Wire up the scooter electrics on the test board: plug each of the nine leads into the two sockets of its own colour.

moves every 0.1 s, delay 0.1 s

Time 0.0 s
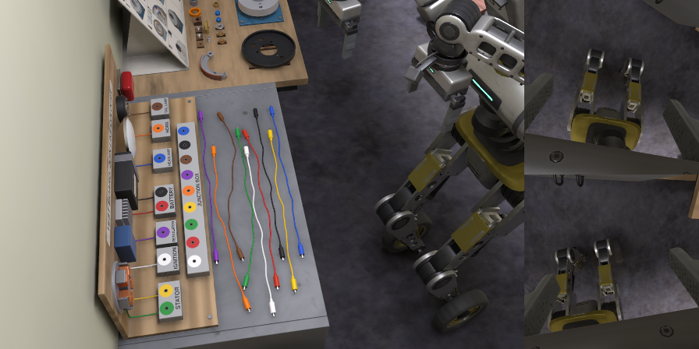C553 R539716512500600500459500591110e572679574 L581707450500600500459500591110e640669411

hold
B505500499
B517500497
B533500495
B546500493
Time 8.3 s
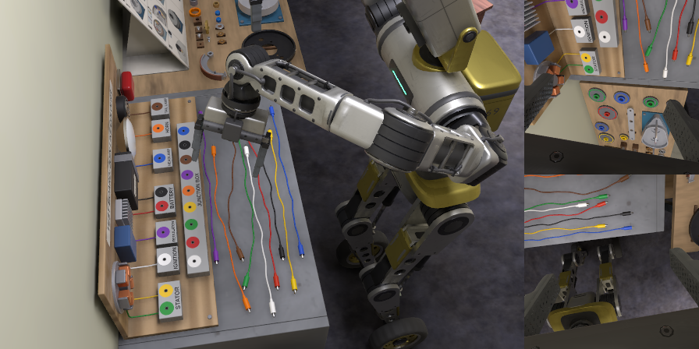C553 R491695511500600500475500597110e534657566 L481715419480593469598515484110e551663393

L517491481492484492500e502490515
L515490486494486494500e502492513
L513491489495489495500e502494511
L511492492496491496500e502495508
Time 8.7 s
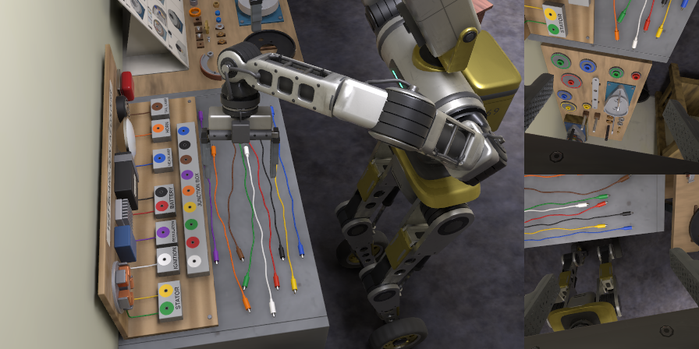C553 R491695511500600500475500597110e534657566 L489711412500590457600503506110e552658400

L508494494497493497500e501496506
L504496497498496498500
hold
L500500500
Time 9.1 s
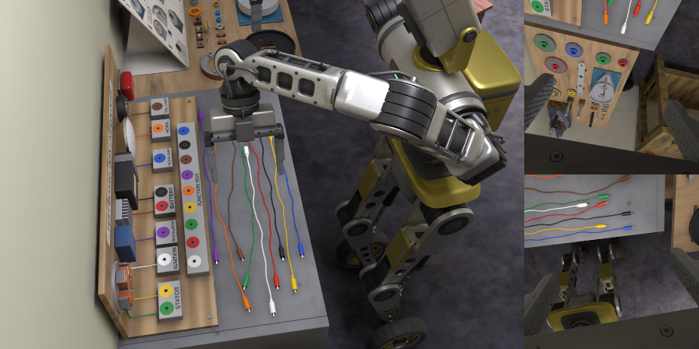C553 R491695511500600500475500597110e534657566 L492709410507588454599500515110e552657403

hold
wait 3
R500501498499501500500
R500502494497502499500
R500503490495503499500
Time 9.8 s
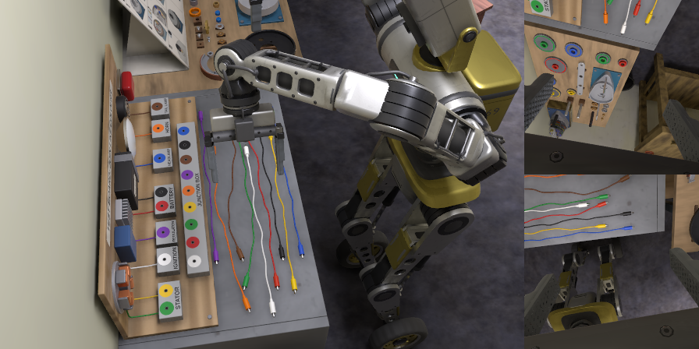C553 R491695511500600499476501597110e534657566 L492709410507588454599500515110e552657403

R499503487493504498500
R499504483491505498500e499500500
R499504479489507497500
R499503476487509496500e498502500
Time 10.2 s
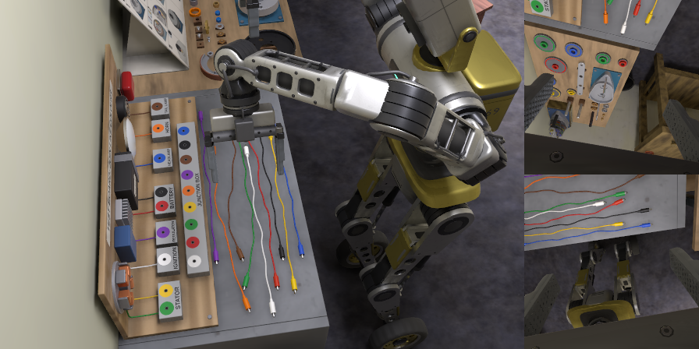C553 R491697504503599487483513598110e533658566 L492709410507588454599500515110e552657403

R498503473485510495500e498502500
R498501470483512494500e498502500
R497499467482515492500e496504501
R495496466481517490500e495504501
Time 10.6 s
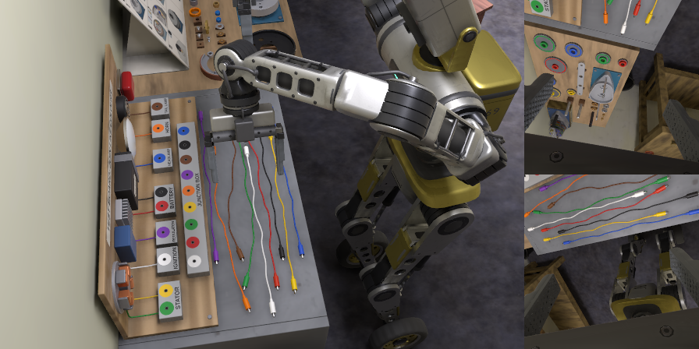C553 R490697493506594466499534594110e532659566 L492709410507588454599500515110e552657403

R493493465479519488500e496504501
R490491465478521486500e496505501
R486487467478523484500e495505501
R480484469477525482500e495505501
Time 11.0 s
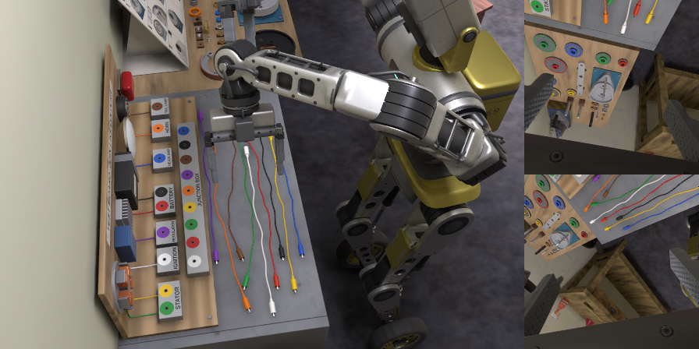C553 R487695477508577437533557575110e530660566 L492709410507588454599500515110e552657403

R475483472476527480500e495505501
R475483474477527479500e496503500
R482483472479525479500e499498496
R493488468482523480500e502492490
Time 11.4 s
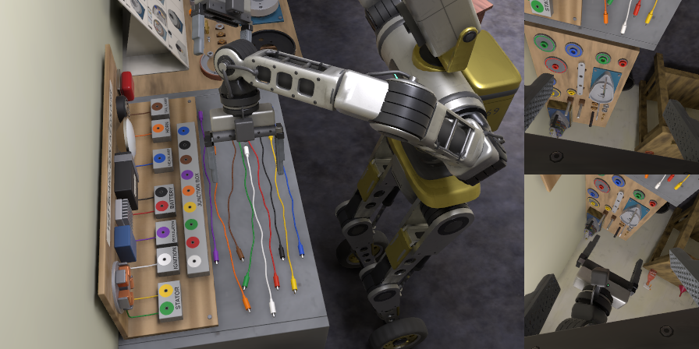C553 R476686463495547412577558526110e527661564 L492709410507588454599500515110e552657403

R501494466486521481500e506486485
R503501470489522481500e508483482
R501509477492524481500e509483481
R497518487494527481500e510483481 L500500500
